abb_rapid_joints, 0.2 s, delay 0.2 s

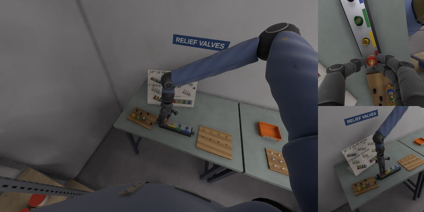R joints 95 16 -121 110 -61 -6 36, 629 14 78, 1 0 -100, -82 57 -1, 28, tips 0 -26 177, 15 24 178, -15 25 178. Torso joints 866. Base. Camera 134 6 827, 64 8 -77, 12 -99 0
MoveAbsJ [94.9,15.7,-120.8,109.7,-60.6,-5.7,36.3], vmax, fine, tool0;
g_MoveTo 28.2;
Set_thumb [0.0,-26.2,177.0];
Set_index [15.2,24.1,177.8];
Set_middle [-15.2,24.8,178.2];
Set_torso [866.3];
Set_base [0.0,0.0,0.0];

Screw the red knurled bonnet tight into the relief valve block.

MoveAbsJ [98.3,13.2,-125.7,109.9,-55.7,-3.7,-8.9], vmax, fine, tool0;
g_MoveTo 28.3;
Set_index [15.2,24.2,177.7];
Set_middle [-15.2,24.9,178.2];
Set_torso [867.3];
